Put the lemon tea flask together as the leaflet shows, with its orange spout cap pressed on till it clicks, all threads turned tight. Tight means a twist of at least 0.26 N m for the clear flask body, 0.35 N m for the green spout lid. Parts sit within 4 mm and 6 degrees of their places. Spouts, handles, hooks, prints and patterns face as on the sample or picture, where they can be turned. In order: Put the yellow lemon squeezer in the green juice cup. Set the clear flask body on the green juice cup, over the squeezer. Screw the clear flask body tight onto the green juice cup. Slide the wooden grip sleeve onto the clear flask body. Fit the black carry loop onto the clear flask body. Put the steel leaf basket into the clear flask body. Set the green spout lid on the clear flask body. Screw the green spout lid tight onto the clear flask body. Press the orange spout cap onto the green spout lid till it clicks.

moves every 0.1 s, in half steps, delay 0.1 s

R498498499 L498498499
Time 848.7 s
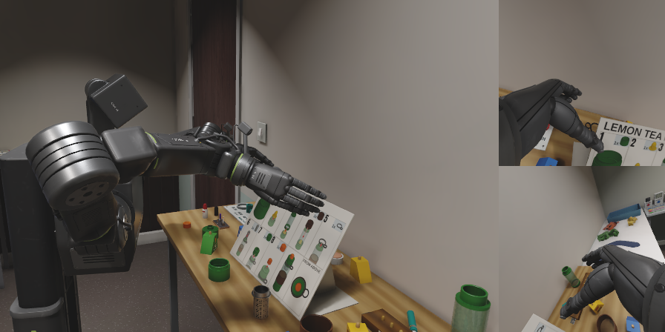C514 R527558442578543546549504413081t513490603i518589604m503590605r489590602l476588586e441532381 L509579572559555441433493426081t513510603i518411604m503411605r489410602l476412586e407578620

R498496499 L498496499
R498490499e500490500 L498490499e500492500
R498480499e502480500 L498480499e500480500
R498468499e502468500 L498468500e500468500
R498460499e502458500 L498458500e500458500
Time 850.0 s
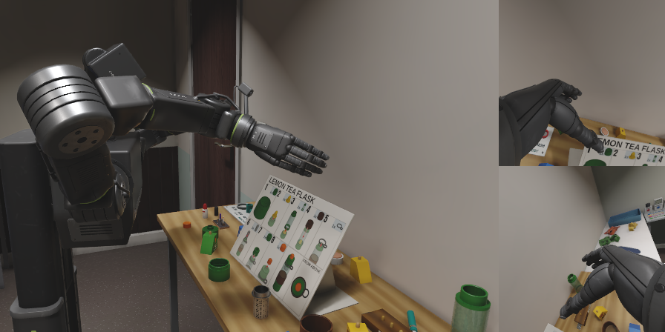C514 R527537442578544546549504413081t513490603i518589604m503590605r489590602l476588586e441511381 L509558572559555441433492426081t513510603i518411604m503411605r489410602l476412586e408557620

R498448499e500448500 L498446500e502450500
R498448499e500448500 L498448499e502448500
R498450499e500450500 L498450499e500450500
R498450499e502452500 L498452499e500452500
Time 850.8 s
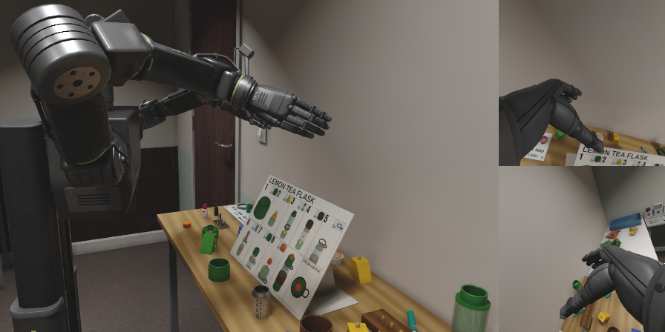C514 R527520442577544546549504413081t513490603i518589604m503590605r489590602l476588586e441494381 L509540572559555441433492426081t513510603i518411604m503411605r489410602l476412586e408540620

R498448499e502448500 L498448500e502450500
R498448499e502446500 L498446500e500448500
R496446499e500446502 L498444499e500446500
R496448499e500448502 L498446499e500448500
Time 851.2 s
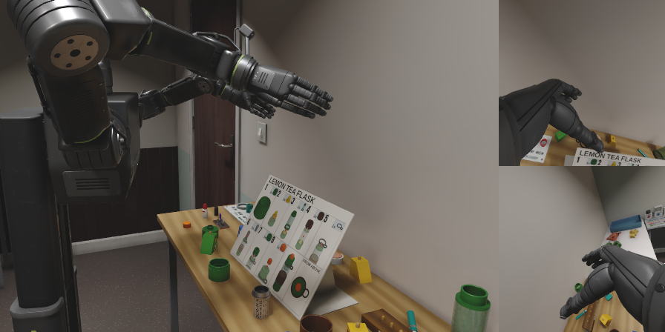C514 R527511442577544546549504413081t513490603i518589604m503590605r489590602l476588586e441485381 L509531573559555441433492426081t513510603i518411604m503411605r489410602l476412586e408531620

R498450499e500450502 L498450499e500450500
R498452499e502452501 L498452499e500452500
R498450499e502450500 L498452499e500452500
R498448499e502448500 L498448499e502450500
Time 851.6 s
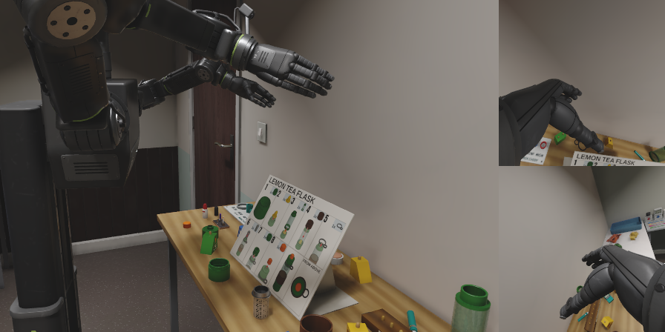C514 R527501442577544546549504413081t513490603i518589604m503590605r489590602l476588586e441476381 L509521572559555441433492426081t513510603i518411604m503411605r489410602l476412586e408522620

R498450499e502448500 L498450499e500448500
R498456499e504450501 L498454499e498448500
R498466499e504458501 L498466499e496456501
R498478499e504470499 L498476499e498470500
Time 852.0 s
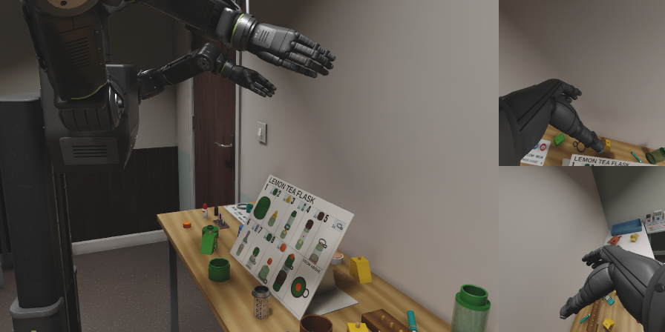C514 R527493442577544546549504413081t513490603i518589604m503590605r489590602l476588586e441467381 L509514572559555441433492426081t513510603i518411604m503411605r489410602l476412586e407513620

R498488499
hold
hold
hold
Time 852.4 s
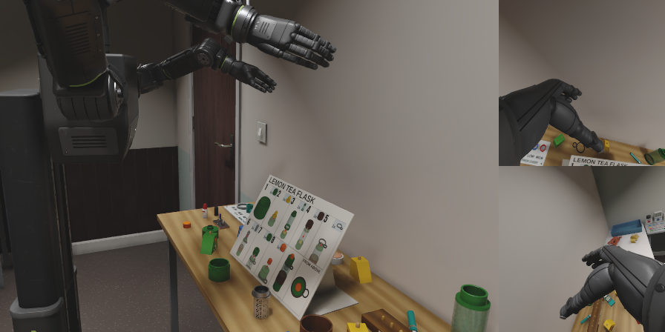C514 R527492442577544546549504413081t513490603i518589604m503590605r489590602l476588586e441465381 L509512572559555441433492426081t513510603i518411604m503411605r489410602l476412586e407511620

B504501504
B514505515
B526511529
L508504508 B537516542
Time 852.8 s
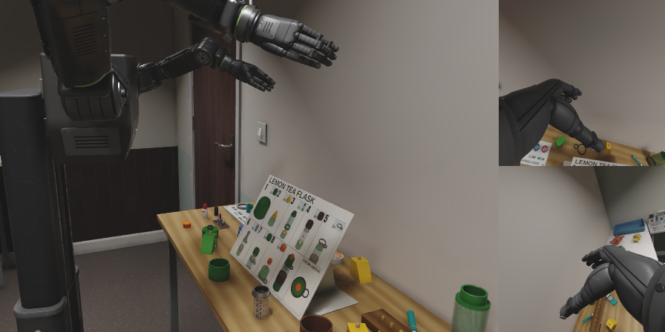C514 R532491449576543549553504415081t513490603i518589604m503590605r489590602l476588586e451465386 L509511578562555444436493423081t513510603i518411604m503411605r489410602l476412586e407511623

B544519549
B547520552
B545519550
B538516543
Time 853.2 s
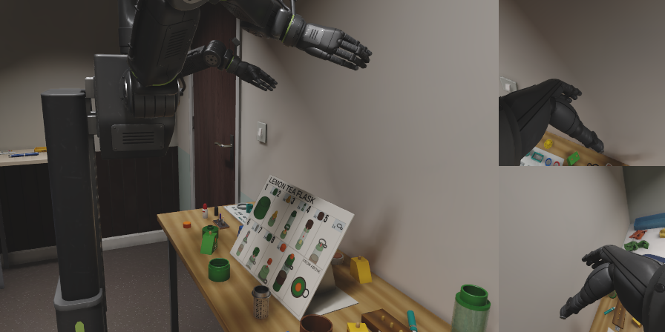C514 R557492484567544559565504424081t513490603i518589604m503590605r489590602l476588586e482465407 L514513609569555453448492415081t513510603i518411604m503411605r489410602l476412586e404511635

B527511531
B514506516
hold
hold
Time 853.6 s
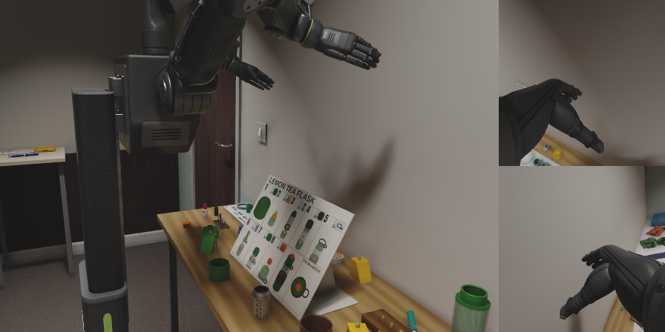C514 R562492498564544563569504428081t513490603i518589604m503590605r489590602l476588586e493466415 L512512619572555457453492412081t513510603i518411604m503411605r489410602l476412586e401511639

hold
hold
hold
hold
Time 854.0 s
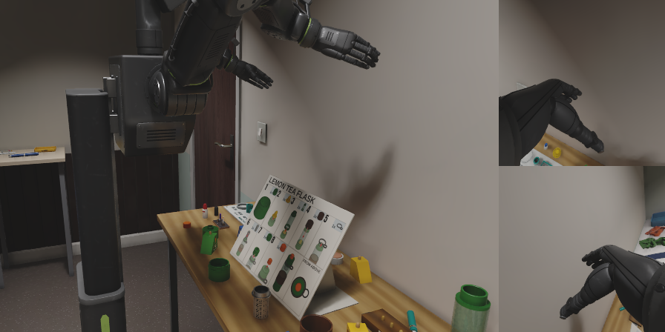C514 R562492496564544563569504428081t513490603i518589604m503590605r489590602l476588586e493465416 L512512618572555457453493412081t513510603i518411604m503411605r489410602l476412586e402511639

hold
hold
hold
hold
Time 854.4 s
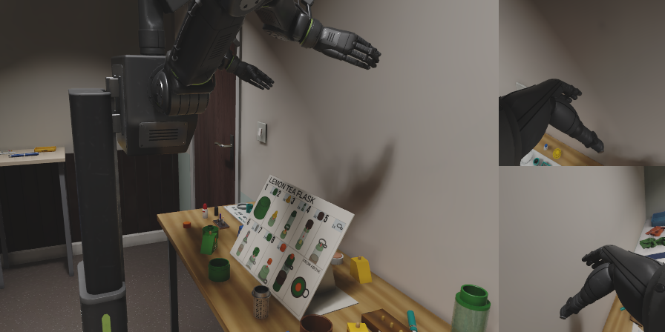C514 R561492497564543563569504428081t513490603i518589604m503590605r489590602l476588586e493465416 L512512618572555457453492412081t513510603i518411604m503411605r489410602l476412586e401511639

hold
hold
hold
Lr500502500
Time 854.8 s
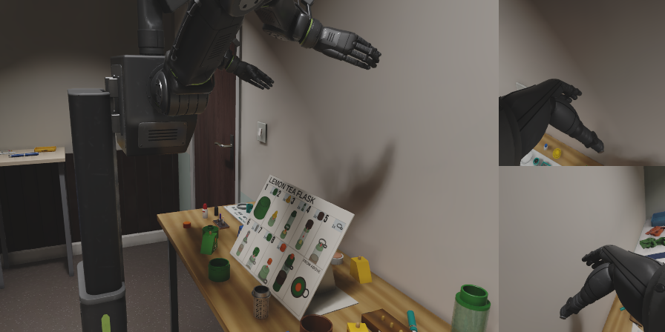C514 R562492497564544563569504428081t513490603i518589604m503590605r489590602l476588586e493465416 L513512618572555457453492412081t513510603i518411604m503411605r489410602l476412586e402511639

Li501500500m501500500r500521501l501508504
Li502500500r501546487l503534504
Lm502500500r502551465l506553486
Lr502535454l505545465
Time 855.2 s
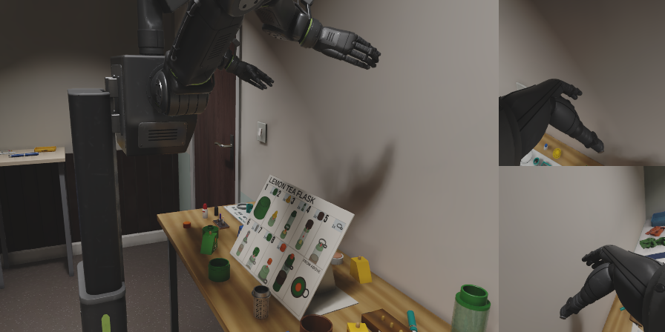C514 R562492497564543563569504428081t513490603i518589604m503590605r489590602l476588586e493465416 L512512618572555457453492412081t513510603i519411604m504411605r490454590l479445590e402511639

Lr501513466l503523463
Lr501502488l500503477
Lr500500498l500500493
L498504499t500497501i500506501m500503500r500500498l500499496
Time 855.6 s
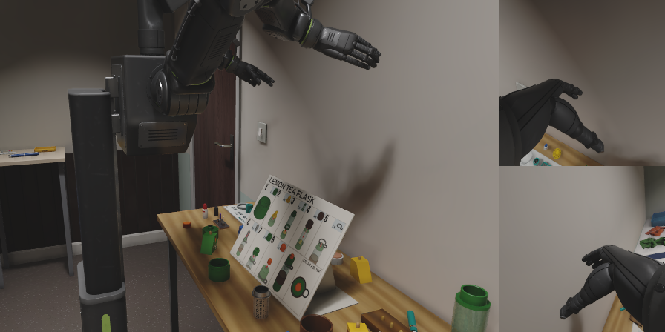C514 R562492497564544563569504428081t513490603i518589604m503590605r489590602l476588586e493465416 L512512618572555457453492412081t513511603i520411604m505411605r492467559l482467553e402511639

L498528500503498503500t500491501i500512501m500509500
L501558504505498505500t500489501i500514501m500512500
L504590507506496509500t500489500i500512500m500512500
L507610511509496510500t500489500i500511500m500512500
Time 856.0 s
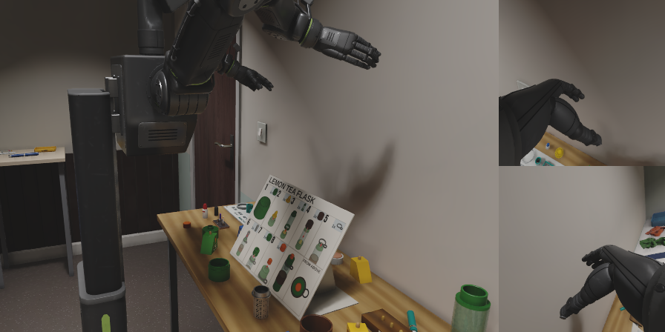C514 R562492497564544563569504428081t513490603i518589604m503590605r489590602l476588586e493465416 L513521619571558459454493411063t513500605i520426606m505422605r492467556l482467551e401512639

L507620511509496512500t500488500i500505500m500512500
L507624511510496514500t500493500i500504500m500505500
L507626511510494514500t500495500i500503500m500505500
L507628511510494514500t500496500
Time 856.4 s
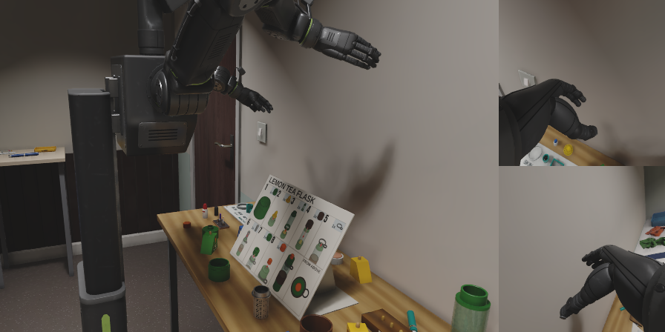C514 R562492497564544563569504428081t513490603i518589604m503590605r489590602l476588586e493465416 L514543622567565464457495410045t513490605i520432606m505432605r492467556l482467551e403516639

L507628511510494514500t501484498i500508499m500509498r500500498l501500498
L507626511510494514500t500497500i500502500m500502500r500500499l501500499
L507626511509494512500t500502500i500499500m500499500e537538501
L507626511507494513500
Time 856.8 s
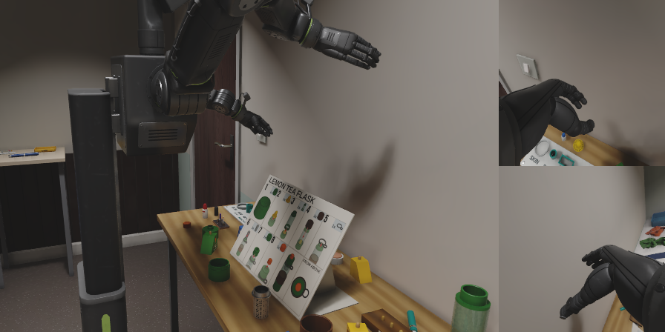C514 R562492497564544563569504428081t513490603i518589604m503590605r489590602l476588586e493465416 L516566624562572470460496408035t513483604i520436605m505436605r492467555l482467549e408523640

L507626511508494515500
L505626511508494515500
L505626511510494514500
L507626513510494514500
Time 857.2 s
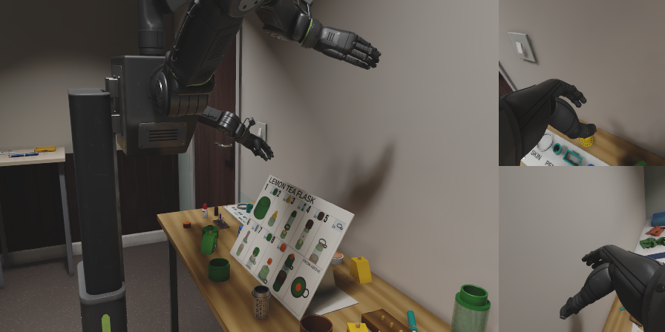C514 R562492497564544563569504428081t513490603i518589604m503590605r489590602l476588586e493466416 L517588627557578475464497407041t513487604i520434605m505434605r492467555l482467549e415532639

L507626513510494514500e550554484
L507624511508494515500
L507616511507494513500
L506606509507494513500
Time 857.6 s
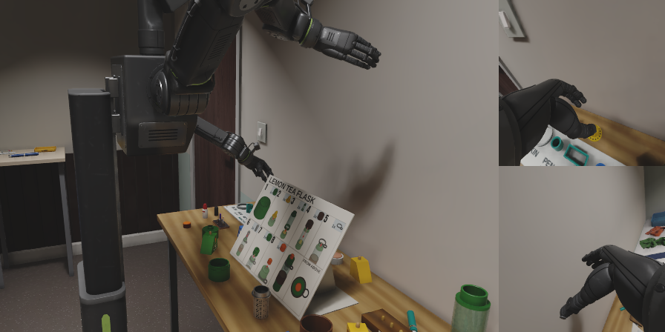C514 R562492497564544563569504428081t513490603i518589604m503590605r489590602l476588586e493465416 L519613629550585481467499406041t513487604i520434605m505434605r492467555l482467549e424541636

L504590507507494511500
L503574505
L501554506503496505500
L501538504503498505500
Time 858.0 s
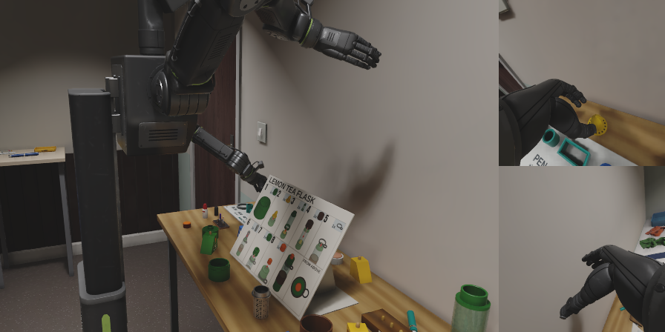C514 R562492497564544563569504428081t513490603i518589604m503590605r489590602l476588586e493465416 L520625631547587484469500405041t513487604i520434605m505434605r492467555l482467549e429549631

L500520502
hold
L498500499
hold
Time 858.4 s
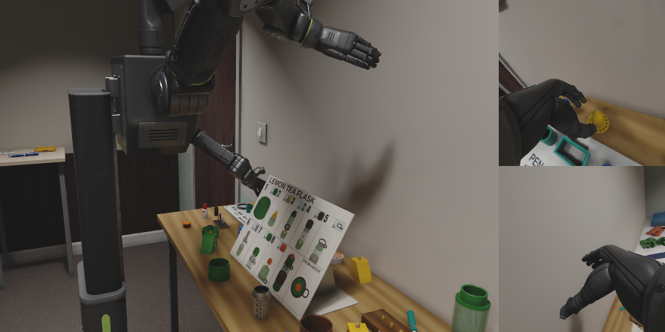C514 R562492497564544563569504428081t513490603i518589604m503590605r489590602l476588586e493465416 L520628631545588486470500405041t513487604i520434605m505434605r492467555l482467549e430551630

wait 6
L508514498e517504494
L518528496
L523538494500500498500
L523540493
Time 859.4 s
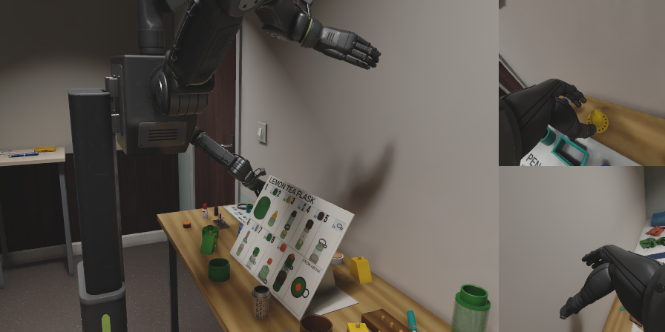C514 R562492497564544563569504428081t513490603i518589604m503590605r489590602l476588586e493465416 L522631631545588485470500405041t513487604i520434605m505434605r492467555l482467549e434553629

L519536493
L513528495
L507516496
hold
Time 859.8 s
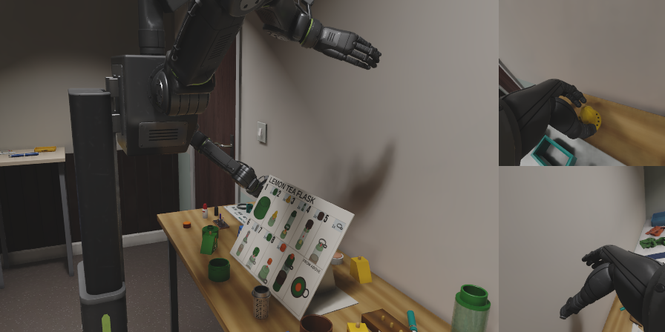C514 R562492496564544563569504428081t513490603i518589604m503590605r489590602l476588586e493465416 L525637630546588485470500405041t513487604i520434605m505434605r492467555l482467549e437556625

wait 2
Lt500497500i500503500m500502500
Lt500495500i500505500m500505500
hold
Lt500496500i500505500m500505500
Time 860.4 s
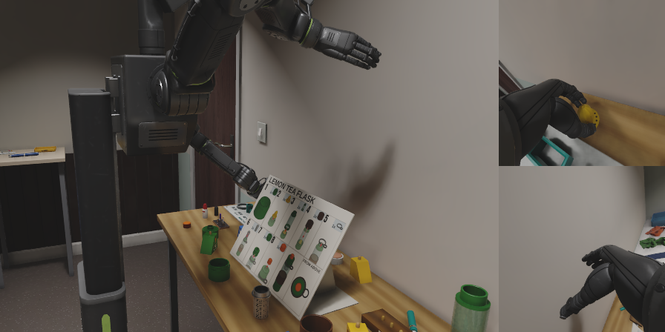C514 R562492497564544563569504428081t513490603i518589604m503590605r489590602l476588586e493465416 L525638630546588485470500405035t513484604i520437605m505437605r492467555l482467549e437557625

L498498500502502500500t500496500i500505500m500505500
Lt500496500i500505500m500505500
Lt500496500i500505500m500505500
Lt500501500i500505500m500502500
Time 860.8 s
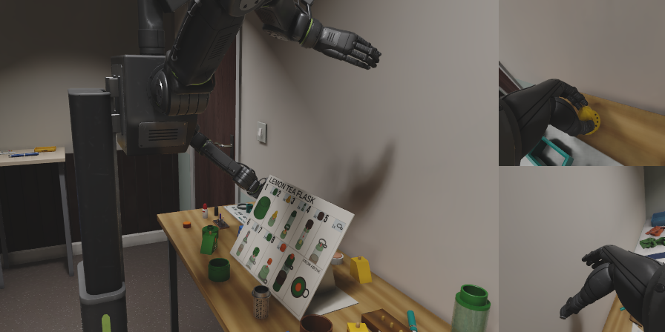C514 R562492497564544563569504428081t513490603i518589604m503590605r489590602l476588586e493465416 L525638630546588486469501405026t513481605i520443606m505442605r492467555l482467549e437557625

Lt500496499i500502499
L498496499t501488497i499504498m500504498r500499499l500500499
L498478499t501480495i499506498m500507497r500500497l500500498
L498454499498500500500i499508498m500508497
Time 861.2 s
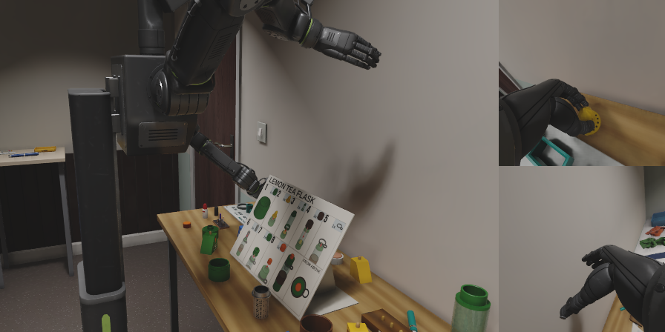C514 R562492497564544563569504428081t513490603i518589604m503590605r489590602l476588586e493465416 L525637630546588486469501405024t513480604i520444605m505443605r492466554l482467549e437556625

L498422499498506500500i499509498m499509497r500500498l500500498e484454535
L492402494498514500500i499510497r500500498l501500498e471442542
L475396479500522500500r500500498e455434546
L451404460500528500500m500508497r500500498l500500498e438436541
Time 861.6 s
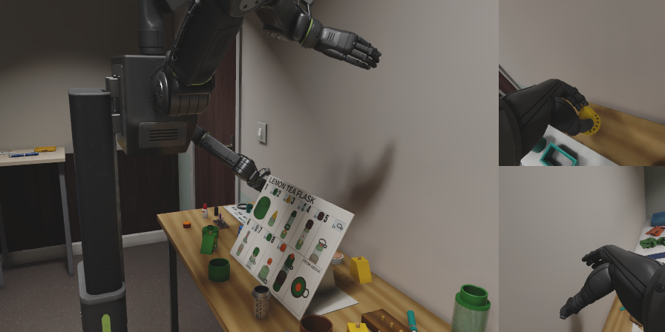C514 R562492497564544563569504428081t513490603i518589604m503590605r489590602l476588586e493466416 L525624629545588483465500406022t513478604i520444605m505444605r492467551l482467547e432547632

L426430439500530500500e427448532
L410458423500530500500r500500498l500500498e425464520
L399482413498530500500e429476511
L397496411498528500500e433482505
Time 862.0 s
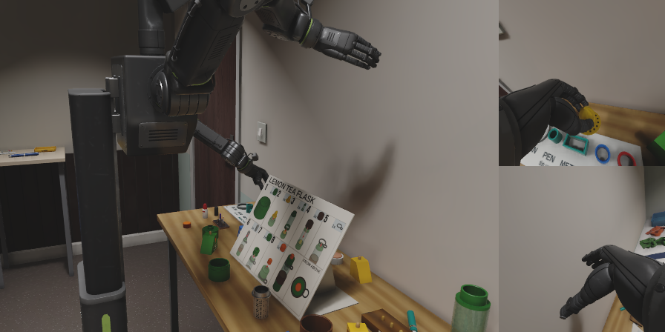C514 R562492497564543564569504428081t513490603i518589604m503590605r489590602l476588586e493466416 L512613619542588476449501414022t513478604i520445605m505444605r492467549l482467545e419540636

L396500409498528500500e439484502
L396500409500526500500t502483495r500499499l500499499e442486499
L396500409500526500500e446486498
L396500409498526500500
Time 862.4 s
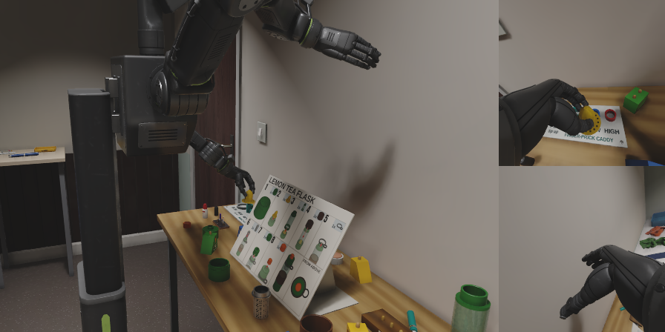C514 R562492497564544563569504428081t513490603i518589604m503590605r489590602l476588586e493465416 L495612603537588470436501423022t513478604i520445605m505444605r492466548l482466544e409537636

L401500404498528499500
L410500398498528500500
L431500389500528500500r500499499l500499499
L453500380498528500500
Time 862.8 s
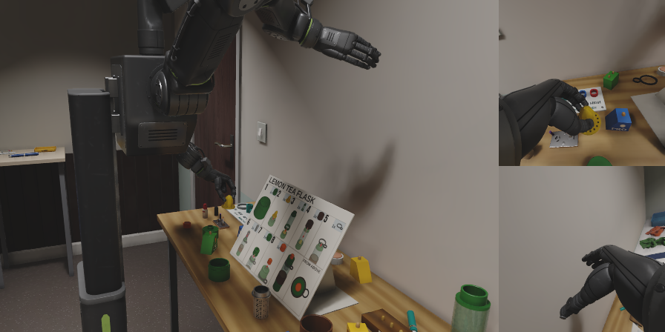C514 R562492497564544563569504428081t513490603i518589604m503590605r489590602l476588586e493465416 L478612586532588464425500434022t513478604i520445605m505444605r492466548l482466543e403538635

L478500372498528500500e537562481
L495500368498528500500e553576473
L507500365500526500500r499499500e565586464
L511498366500526500500e571590452
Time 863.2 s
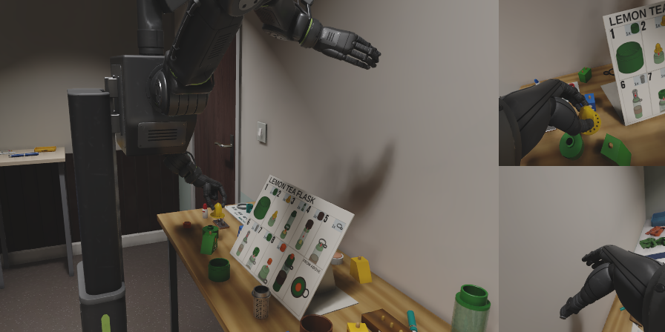C514 R562492497564544563569504428081t513490603i518589604m503590605r489590602l476588586e493465416 L474613561525588459414500449022t513478604i520445605m505444605r492465547l482465542e411551631

L511498364500526500500e573588444
L511498366500526500500e575584435
L511500366500526500500e575580427
L512500368500526500500e576572420
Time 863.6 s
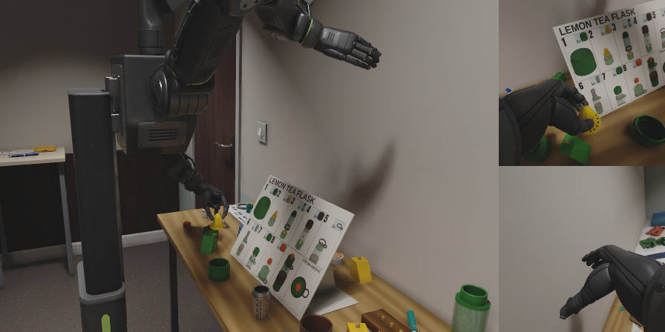C514 R562492496564544563569504428081t513490603i518589604m503590605r489590602l476588586e493465416 L476613540519588456408500461022t513478604i520445605m505444605r491464547l482465542e424566620

L512508376498526500500e570560422
L511518389498526500500e559546428
L507536416498524500500e542532445
L505546443500520498500e528518463
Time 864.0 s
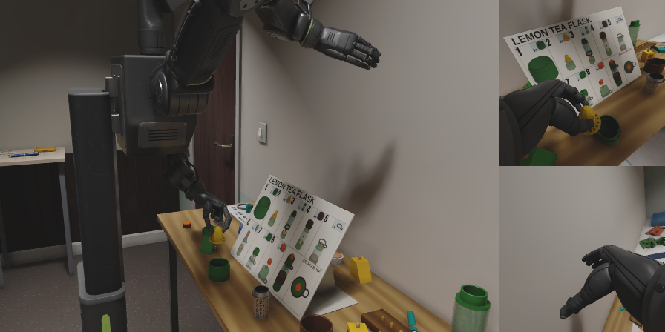C514 R562492496564544563569504428081t513490603i518589604m503590605r489590602l476588586e493465416 L478615519511588453403500476022t513478604i520445605m505444605r491464547l482465542e434575606

L501546469500514498500
L499538488500510500500
L497524497
hold
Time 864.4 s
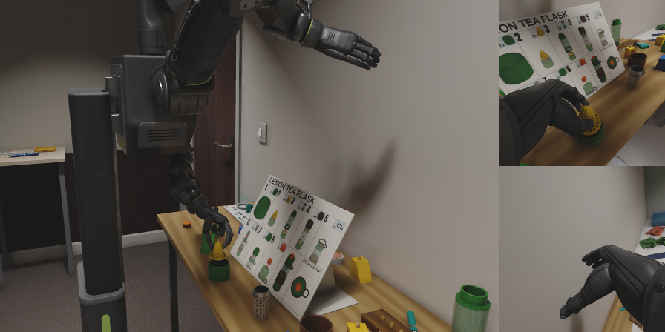C514 R562492496564543563569504428081t513490603i518589604m503590605r489590602l476588586e493465416 L479623513508588453401500484022t513478604i520445605m505444605r491464547l482465542e436577604

hold
hold
L499510504497500497500
L501522506495500495500
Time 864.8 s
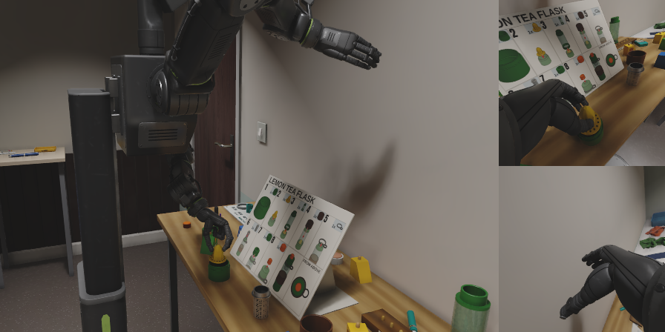C514 R562492496564544564569504428081t513490603i518589604m503590605r489590602l476588586e493465416 L479624513508588452401500485022t513478604i520444605m505444605r491464547l482465542e436577604

L499530506
L499530504
L499526502
L498520500
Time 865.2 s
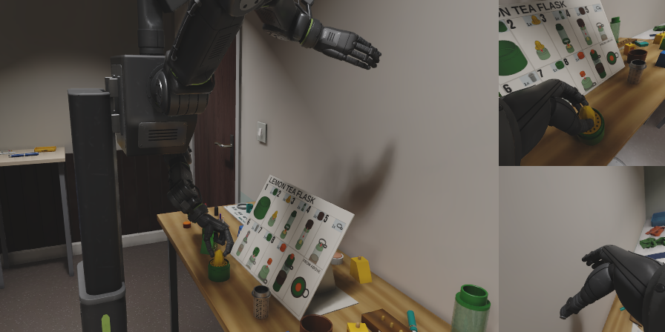C514 R562492496564544563569504428081t513490603i518589604m503590605r489590602l476588586e493465416 L479629513509587451401502485022t513478604i520444605m505444605r491464547l482465542e434577604

L498512500
hold
hold
hold
